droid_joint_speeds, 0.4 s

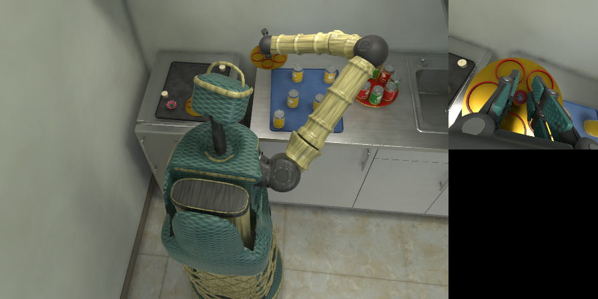R joints 132 31 49 117 -112 -49 88, 792 -64 210, 68 9 -73, 13 -99 0, 23. Torso joints 653. Base. Camera -691 -262 1602, 52 18 -83, 21 -98 -8

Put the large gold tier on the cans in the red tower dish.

[0.20, 0.32, -0.13, 0.04, 0.13, -0.13, -0.15, 1.00, 0.001, 0.000, 0.000, 0.000]
